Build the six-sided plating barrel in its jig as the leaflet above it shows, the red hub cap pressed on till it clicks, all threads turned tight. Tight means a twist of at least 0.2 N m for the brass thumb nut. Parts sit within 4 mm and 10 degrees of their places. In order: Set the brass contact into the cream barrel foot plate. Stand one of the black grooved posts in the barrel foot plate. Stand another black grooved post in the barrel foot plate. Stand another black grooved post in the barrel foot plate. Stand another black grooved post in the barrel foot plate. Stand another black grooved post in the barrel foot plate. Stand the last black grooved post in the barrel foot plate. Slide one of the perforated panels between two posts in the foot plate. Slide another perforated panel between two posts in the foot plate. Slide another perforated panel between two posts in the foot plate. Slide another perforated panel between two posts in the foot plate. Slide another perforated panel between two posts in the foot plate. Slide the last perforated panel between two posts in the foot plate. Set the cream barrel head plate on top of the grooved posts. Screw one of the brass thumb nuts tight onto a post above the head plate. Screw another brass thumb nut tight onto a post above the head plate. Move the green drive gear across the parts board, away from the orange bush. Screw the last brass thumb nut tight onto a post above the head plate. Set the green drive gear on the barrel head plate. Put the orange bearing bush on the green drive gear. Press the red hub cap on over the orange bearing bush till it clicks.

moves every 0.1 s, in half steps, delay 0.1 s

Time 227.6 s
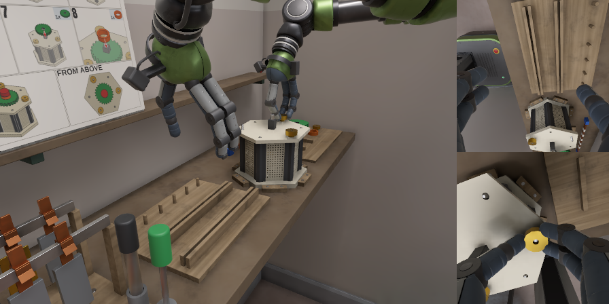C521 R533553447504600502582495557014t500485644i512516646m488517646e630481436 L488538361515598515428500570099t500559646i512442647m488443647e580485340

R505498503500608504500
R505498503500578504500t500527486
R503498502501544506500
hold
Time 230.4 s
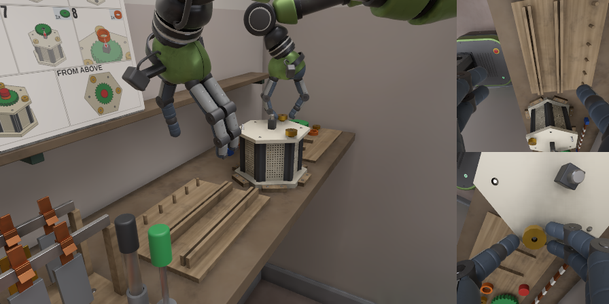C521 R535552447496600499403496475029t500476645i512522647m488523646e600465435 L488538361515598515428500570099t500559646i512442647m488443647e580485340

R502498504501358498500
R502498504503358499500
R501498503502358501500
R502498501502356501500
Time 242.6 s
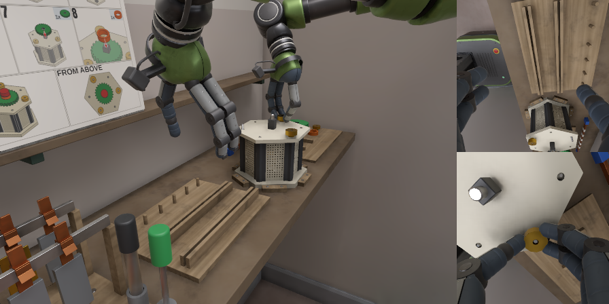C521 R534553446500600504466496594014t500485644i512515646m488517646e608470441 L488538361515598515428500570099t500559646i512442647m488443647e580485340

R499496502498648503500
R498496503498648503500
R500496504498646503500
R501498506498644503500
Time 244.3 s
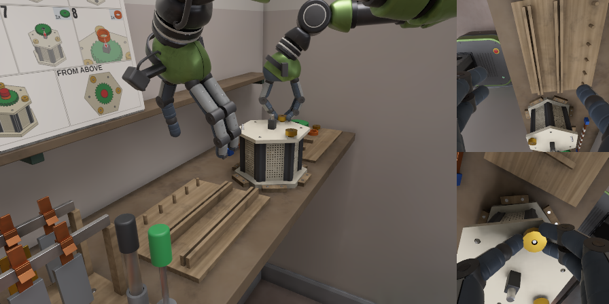C521 R534553447503600500600497504018t500481645i512516646m488517646e634483434 L488538361515598515428500570099t500559646i512442647m488443647e580485340

R501496498499422502500t500498500i500504500m500504500
R499496497500396500500m500504500
R500498496500374500500t500498500
R502498497499362502500m500501500
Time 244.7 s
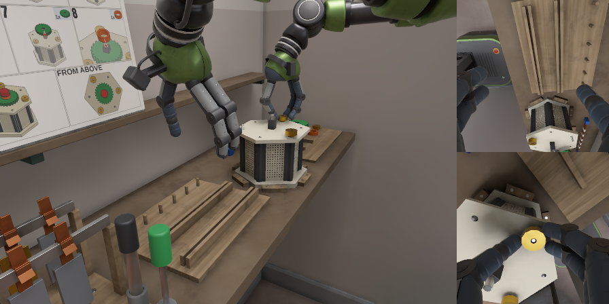C521 R534553447503600502588496547024t500479645i512519646m488521646e632482435 L489538361515598515428500570099t500559646i512442647m488443647e580485340

R504498498499356502500i500502500
R504496498499356502500
R506496499499356502500t500499500
R507498500498356499500i500501500m500501500
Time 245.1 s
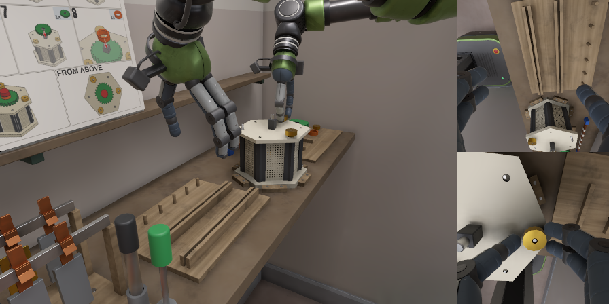C521 R534553446500600504511496599026t500478645i512521646m488522646e618476440 L488538361515598515428500570099t500559646i512442647m488443647e580485340

R507498500498356499500t500499500i500501500
R506496501499356497500t500499500i500501500
R506496501501356498500
R505496503501356498500
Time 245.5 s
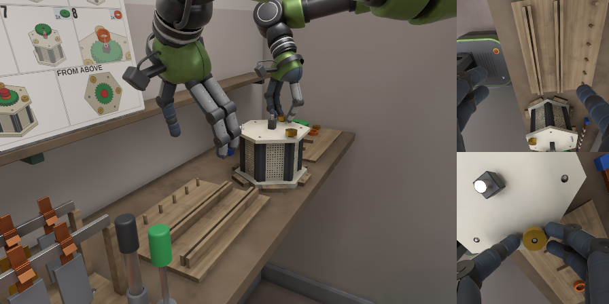C521 R535553447498600502440497580028t500477645i512522646m488522646e607469442 L488538361515598515428500570099t500559646i512442647m488443647e580485340

R506498501501354498500
R505498503501354498500
R505498503501356498500
R502498504500358500500
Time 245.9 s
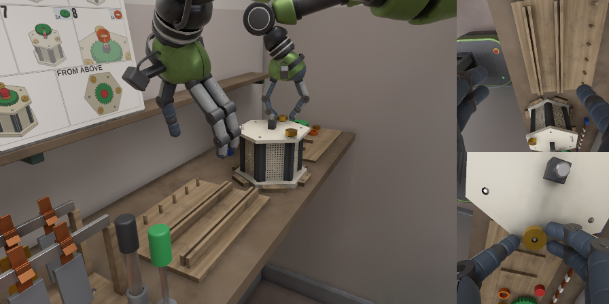C521 R535553447497600500400497505028t500477645i512522646m488522646e599463438 L488538361515598515428500570099t500559646i512442647m488443647e580485340

R503498502501372498500
R502500501501394498500
R502498501503432499500
R502498501502466501500
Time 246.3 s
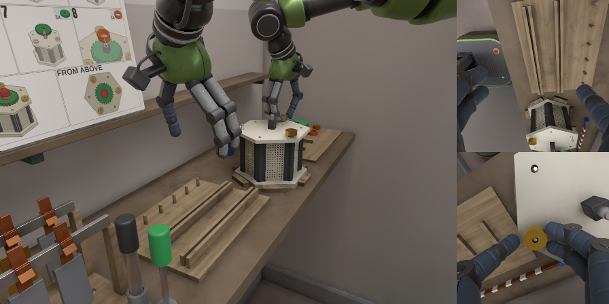C521 R535553448498600498422497437028t500477645i512522646m488522646e603467433 L489538361515598515428500570099t500559646i512442647m488443647e580485340

hold
hold
R503500499500500500500
hold
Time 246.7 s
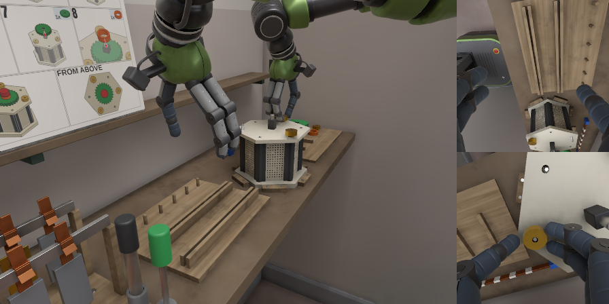C521 R535553448498600498428497430028t500477645i512522646m488522646e605469432 L488538361515598515428500570099t500559646i512442647m488443647e580485340

hold
R503498499500502500500t500501500i500498500m500498500
R503498499500504500500t500504500i500496500m500496500
R503498499499508502500i500496500m500496500
R504498500499512502500t500504500i500496500m500496500
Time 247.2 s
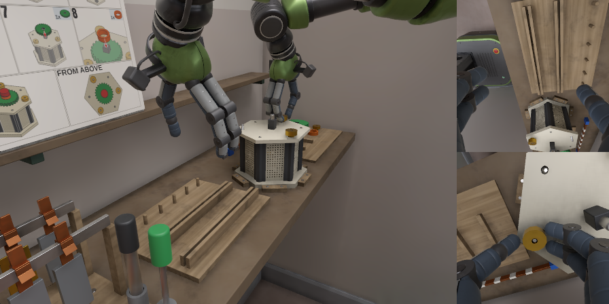C521 R535553447498600498428498431026t500478645i512521646m488521646e605468432 L488538361515598515428500570099t500559646i512442647m488443647e580485340

R504498500500518500500t500504500i500495500m500496500
R504498500500532500500t500504500i500501500m500496500
R506498499500564500500t500499500i500499500m500499500
R507500500500598500500t500511496i500491497m500492497
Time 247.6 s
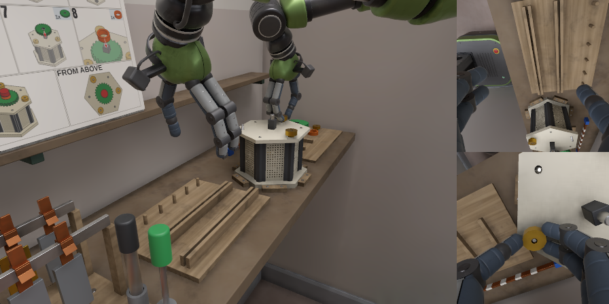C521 R535553447498600499418497442019t500481646i512519647m488517647e603467433 L488538361515598515428500570099t500559646i512442647m488443647e580485340

R508500498500620500500t500521490i500482493m500484493
R508500498498630499500
R507498497498632499500t500520490i500482493m500483493
R507498497498632499500t500518492i500484494m500485494
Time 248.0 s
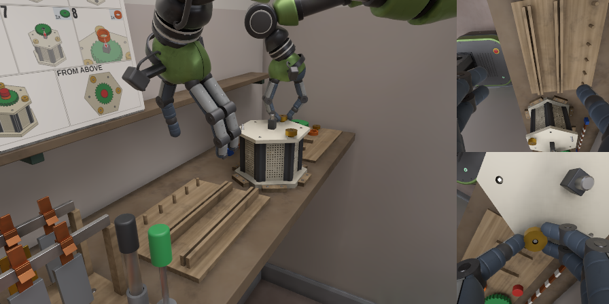C521 R535553447497600500400497499016t500484644i512517646m488516646e599464437 L488538361515598515428500570099t500559646i512442647m488443647e580485340

R505498496498632499500t500520490i500481492m500482493
R505498496498632499500t500523489i500479491m500480492
R504498498497632501500t500526487i500477490m500478491
R502498497499632502500
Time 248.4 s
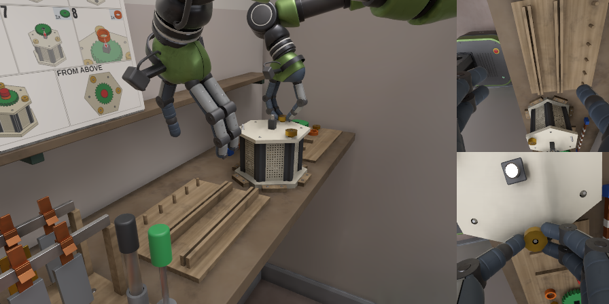C521 R535554446498600502436497577016t500484644i512517646m488516646e606469441 L488538361515598515428500570099t500559646i512442647m488443647e580485340

R501498498499632502500
R500498500499630502500
R500498500499612502500
R500498500499590502500
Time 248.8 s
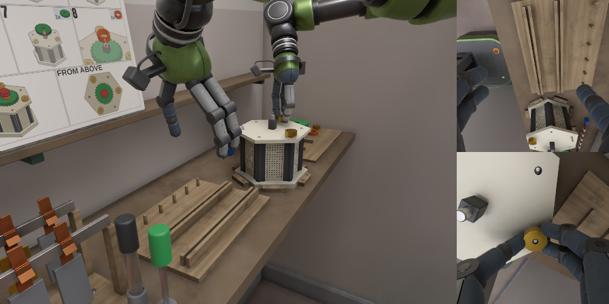C521 R535554446500600503500497600015t500484644i512517646m488516646e616475441 L488538361515598515428500570099t500559646i512442647m488443647e580485340

R502498501499570502500
R501498503499554502500
R502498501499534502500
R502498501
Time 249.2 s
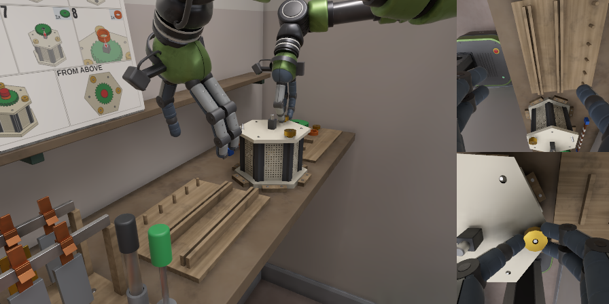C521 R535554446501600502545497589016t500484644i512517646m488517646e624479439 L488538361515598515428500570099t500559646i512442647m488443647e580485340

hold
Rm500477489
hold
R503498502500504500500
R503498502500518500500
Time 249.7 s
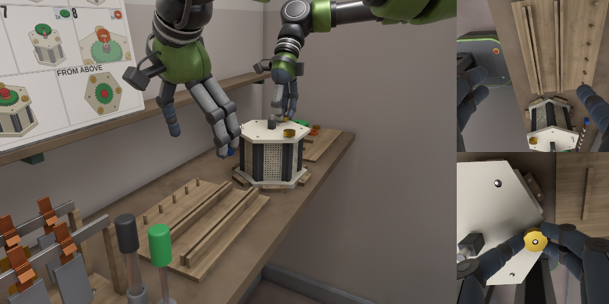C521 R535554446501600502551498586016t500483644i512516646m488517646e625479438 L488538361515598515428500570099t500559646i512442647m488443647e580485340

R502498501500534500500
R502498501500546500500
R503498499499546502500i500481491m500476489
R503498499499532502500
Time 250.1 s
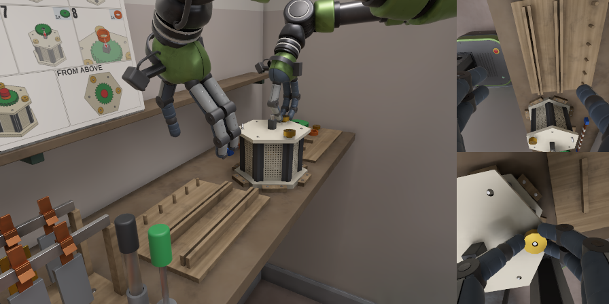C521 R534554446502600502567497574014t500484644i512513645m488518646e627480438 L488538361515598515428500570099t500559646i512442647m488443647e580485340

Rt500525487i500484493m500474489
R503498499500506500500
hold
hold
